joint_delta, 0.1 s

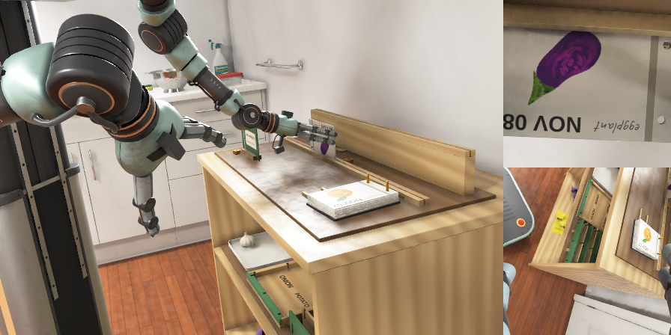R joints -16 9 119 55 -102 -57, 298 -101 210, -11 71 -70, 35 69 64, 126, tips 0 -75 146, 12 74 147, -12 74 147. L joints -31 39 62 -99 -31 75, 292 695 87, 72 60 -35, -65 76 -1, 126, tips 0 93 133, 12 -92 135, -12 -93 134. Torso joints 899. Base. Camera 613 -610 390, -37 89 -28, 93 36 -10

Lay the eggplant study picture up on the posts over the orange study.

R499501501501500500500 L538499459463519528500t500500500i500500500m500500499 B500500500
